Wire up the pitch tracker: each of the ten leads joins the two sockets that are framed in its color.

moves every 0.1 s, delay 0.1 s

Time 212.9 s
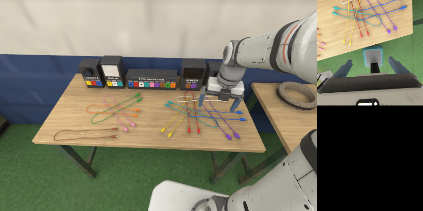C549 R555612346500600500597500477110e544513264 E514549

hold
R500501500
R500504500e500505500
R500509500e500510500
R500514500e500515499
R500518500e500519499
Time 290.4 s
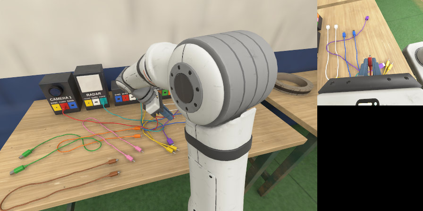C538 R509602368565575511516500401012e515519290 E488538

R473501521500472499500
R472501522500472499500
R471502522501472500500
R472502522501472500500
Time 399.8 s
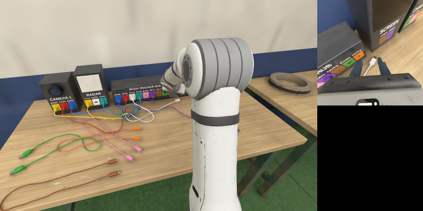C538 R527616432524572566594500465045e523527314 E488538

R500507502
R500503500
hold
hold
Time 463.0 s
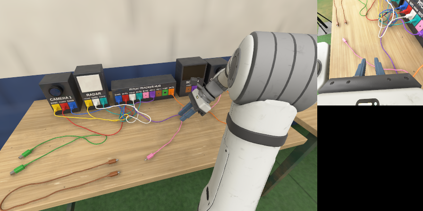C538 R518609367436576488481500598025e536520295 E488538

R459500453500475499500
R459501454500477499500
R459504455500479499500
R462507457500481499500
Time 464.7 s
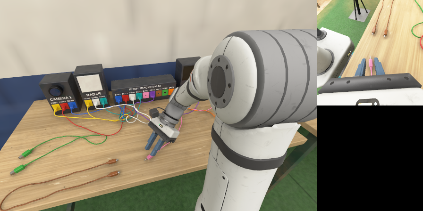C538 R490622336452577459436500577025e527518288 E488538

R500516500500499500500
R500513499
R500509500
R500506500
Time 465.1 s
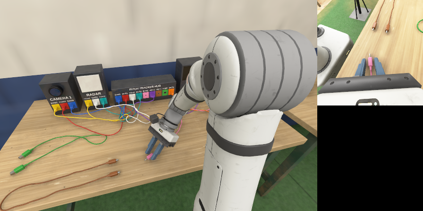C538 R490628336452577459435500576025e526519293 E488538

hold
R500502500
R500502500500500499475
hold
hold
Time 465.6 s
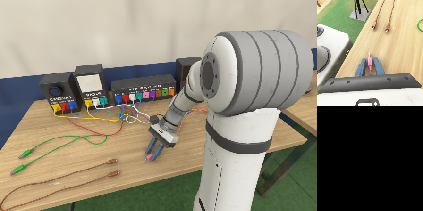C538 R490628336452577459435500576018e526519293 E488538

hold
hold
hold
R501500499
R501496499
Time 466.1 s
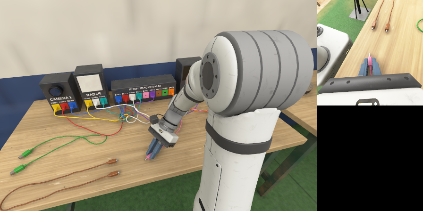C538 R490628336452578459435500576012e526519293 E488538

R500487499
R500478500
R500475500
R500478500
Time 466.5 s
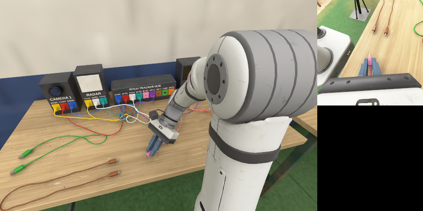C538 R490619336452578459435500576012e527518287 E488538

R500485500
hold
hold
hold
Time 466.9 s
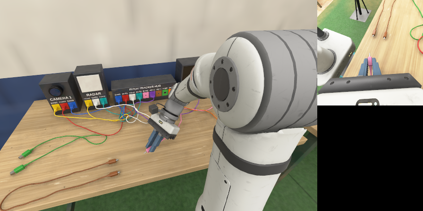C538 R490617336452578459435500576012e527517285 E488538

hold
R499494507500504501500
R499488517500508500500
R498482529500516500500
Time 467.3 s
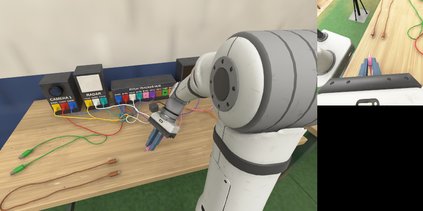C538 R490613341449578463442501581012e527517285 E488538

R497480538500523500500
R497482541500528500500
R497486541500529500500
R497491540501530500500
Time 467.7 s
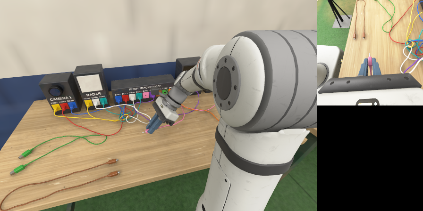C538 R489606358439578486479501598012e528517285 E488538

R497494538501530500500
R497497536501530500500
R498499536501530500500
R498500536500530500500
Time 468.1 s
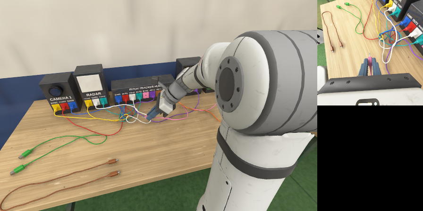C538 R487605374438578514523500597012e528517283 E488538

R497501535500529500500
R497501535501529500500
R498500535501530500500
R498500536501530500500
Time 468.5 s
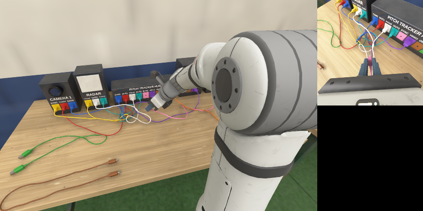C538 R486605387448577536558500582012e527517284 E488538

R497501537501529499500
R496503537500527499500
R496503537500526500500
R496506536501524500500
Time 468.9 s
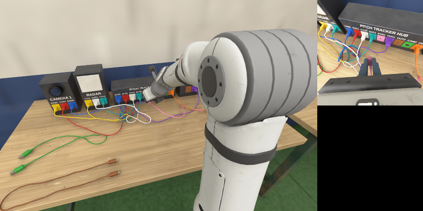C538 R485606403468578554586500552012e524519291 E488538

R496510535501522501500
R496514532501518501500
R496520524500513501500
R497521515500508500500
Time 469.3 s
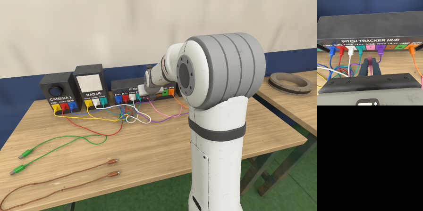C538 R484612417483577561596500527012e518523303 E488538

R498516510
R499509507
hold
hold
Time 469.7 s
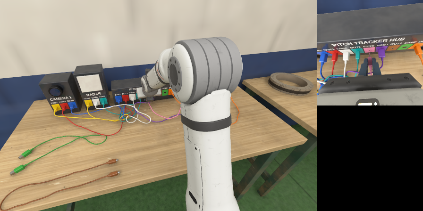C538 R483617420485577562597500524012e517525308 E488538

hold
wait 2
R500500501
R499500503
R499501504
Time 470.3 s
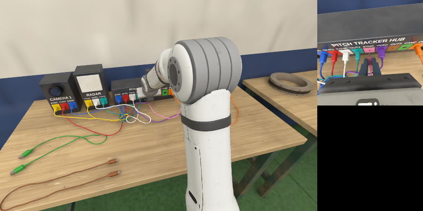C538 R483617421485577561597500524012e516525308 E488538

R499500505
R499500505
R499500505
R499500505
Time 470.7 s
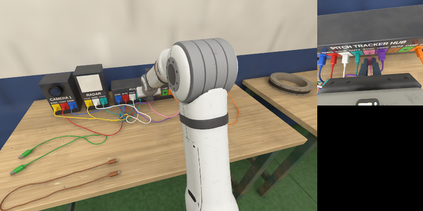C538 R482617423485578561597500524012e516526310 E488538

R498500507
R498500509
R498501508
R498501508501500501500
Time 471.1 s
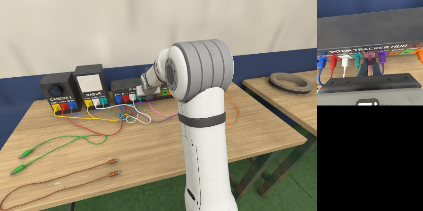C538 R482617425485578561597500524012e515527312 E488538

R498501509
R498501508
hold
hold
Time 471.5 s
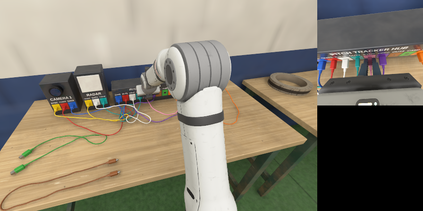C538 R481617426485578561597500524012e515527313 E488538

R499501504
R500501502501500500500
R500500500
R501500498500500500500
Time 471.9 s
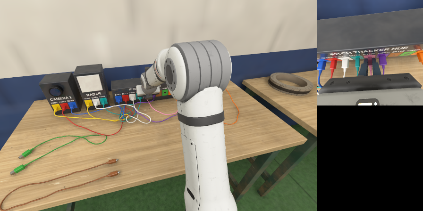C538 R482617426485577562597500524012e515527312 E488538

hold
hold
R500499500500500500500
hold
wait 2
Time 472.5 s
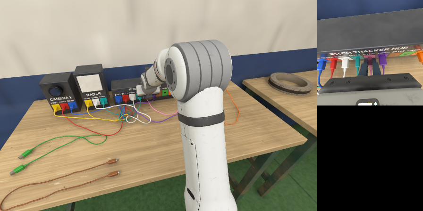C538 R482617426485577561597500524012e515527312 E488538

R500499499500500500510
hold
hold
R500500500
R501498498
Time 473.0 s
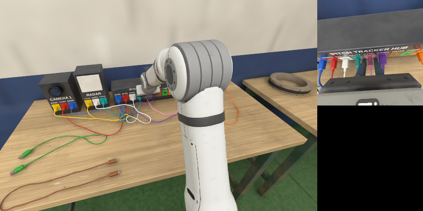C538 R482617425485577561597500524022e515527312 E488538

R502490492
R502483479500502500500
R501482461499508500500
R498486449499514500503
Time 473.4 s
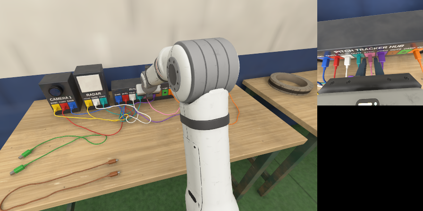C538 R482612419486577562598500522022e517523303 E488538

R496492446499518500500
R495498448499520500500
R492500446499524499500
R488500441499528499500
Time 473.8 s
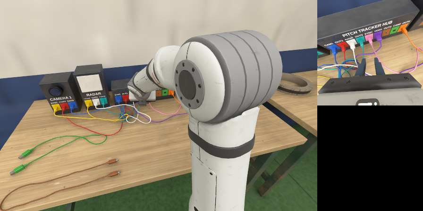C538 R481609397503578563600501494025e518519287 E488538

R485500440500531499500
R484500441499532500500
R483500442499532500500
R482501441499532499500
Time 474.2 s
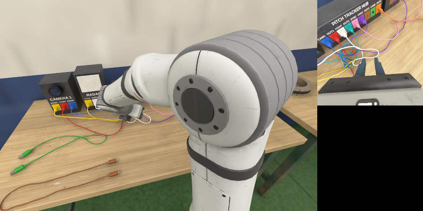C538 R474608372530578555587501451025e514518283 E488538

R481502440499532499500
R481501439499531500500
R479502439499529500500
R476505442498526500500
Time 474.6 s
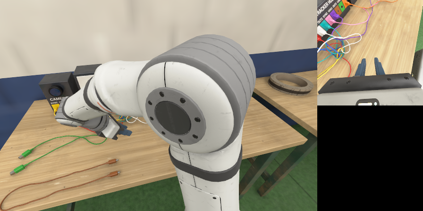C538 R467609346551578537557501418025e505520283 E488538

R474513457498520500500
R475520475499515500500
R482522489499509500500
R491518496
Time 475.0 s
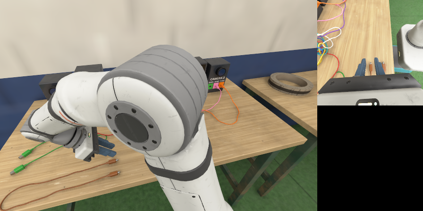C538 R456615331559578521533501406025e494524285 E488538

R498510498
hold
hold
hold
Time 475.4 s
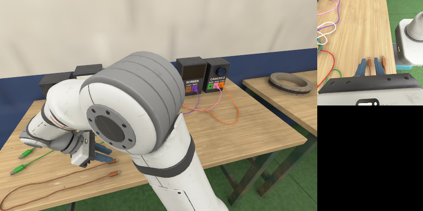C538 R455618330559578520532500405025e492525286 E488538

hold
R500505501
R500510502
R500514502
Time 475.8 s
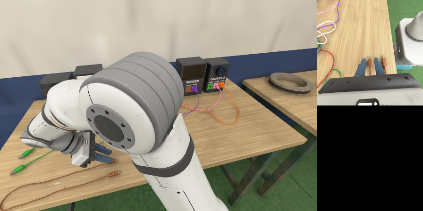C538 R455620331559578520532500405025e492525286 E488538

R501517501500500499500
R501516501
R500513501
R500508500
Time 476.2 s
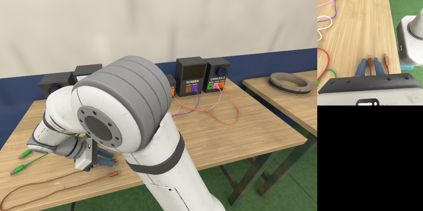C538 R455627331560578520532500405025e488527288 E488538

R500505500
hold
hold
R500502500499500500475
hold
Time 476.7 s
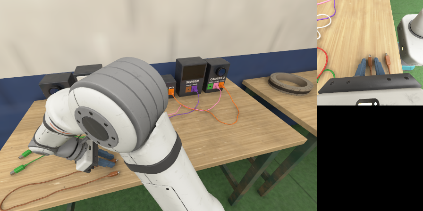C538 R455628331560577520532500405022e487527288 E488538

hold
hold
hold
hold
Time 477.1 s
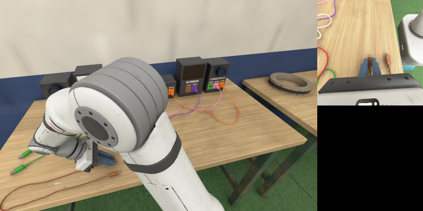C538 R455628331560578520532500405012e487527288 E488538

R501500498
R501496498
R501488499
R500478500
R500475500
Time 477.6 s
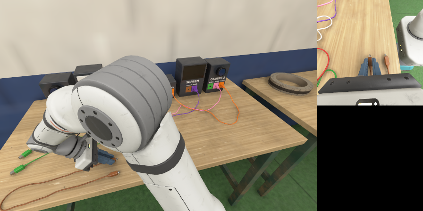C538 R455623331560578520532499405012e490526287 E488538

R500478500
R500485501
hold
hold
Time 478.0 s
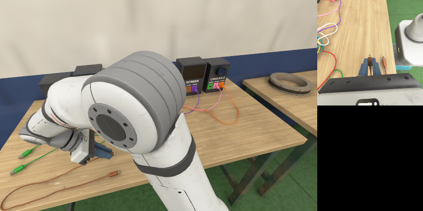C538 R455616331560578520532499405012e493524286 E488538

hold
R506493500501498500500
R514485503501495500500
R526477513500490501500
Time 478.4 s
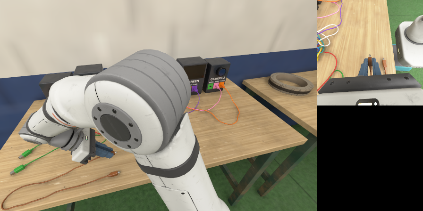C538 R458613332559577522535500406012e497523284 E488538

R534475525499485500500
R536480539500481500500
R533489548501478500500
R531496554501475500500
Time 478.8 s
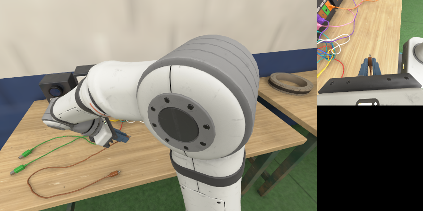C538 R472606347551578536558500419012e512518280 E488538

R530498555501472500500
R528499555501471500500
R528500555500470500500
R528500556500470501500
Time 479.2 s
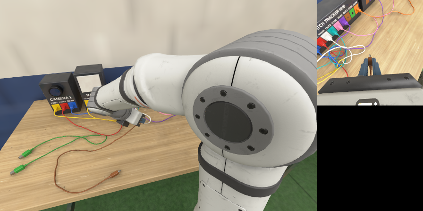C538 R487605373529578555589499454012e521517277 E488538

R527500556501471501500
R525501555501472501500
R522502554501474500500
R518502552501477500500
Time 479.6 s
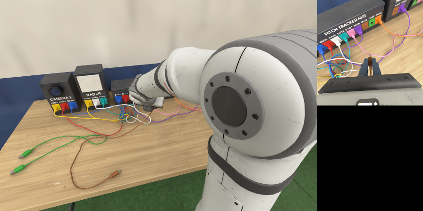C538 R496606393507579561599500488012e524517281 E488538

R514502549501481500500
R511504547501484500500
R510507548501485500500
R507513546501486500500
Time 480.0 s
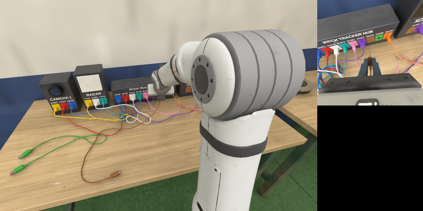C538 R501608414491579561599501514012e523520297 E488538

R504519534501490500500
R500521521501495500500
R498517512501498500500
R498511508
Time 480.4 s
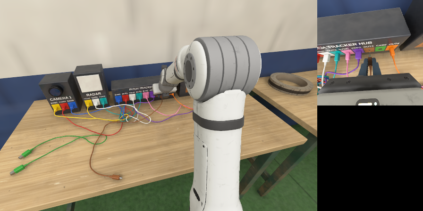C538 R501616425485578561597501524012e523525309 E488538

hold
R500501500
hold
hold
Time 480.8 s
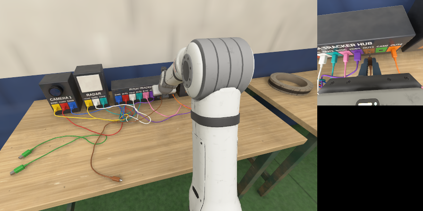C538 R501617425485578561597501524012e523525310 E488538

hold
hold
hold
hold
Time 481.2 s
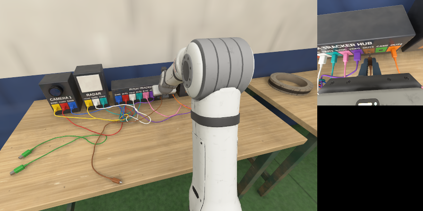C538 R501617425485578561597501524012e523525310 E488538

hold
hold
hold
R499499502500499499500
R498499505
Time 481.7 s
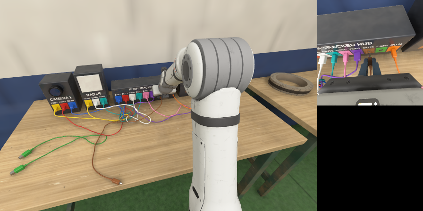C538 R501617426485578561597500524012e523525311 E488538

R498500505
R498500505
R499499505
R499500505
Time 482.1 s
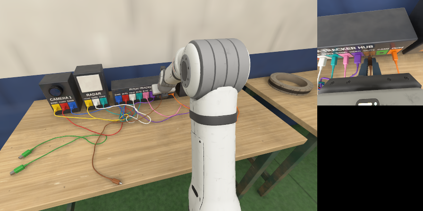C538 R500617428485578561597500525012e522526312 E488538

R499500504
R498500505
R498500507
R498500507
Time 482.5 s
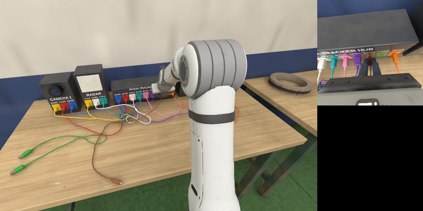C538 R500617430485578560597500524012e522527314 E488538

R498501508
R498501508502499501500
R498501507
R498501507501500500500
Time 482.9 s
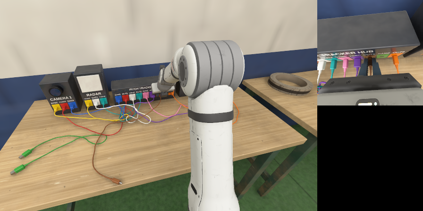C538 R500617431484578561597500525012e522528315 E488538

hold
hold
R499500505
R499500503
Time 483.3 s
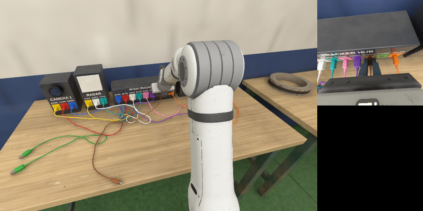C538 R500617431484578560597500525012e522527315 E488538

R500500501500500500500
R500500499
hold
hold
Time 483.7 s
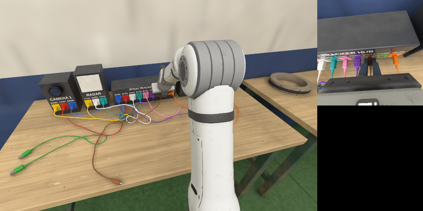C538 R500617430484578561597500525012e522527314 E488538

R500500498500500500510
hold
hold
hold
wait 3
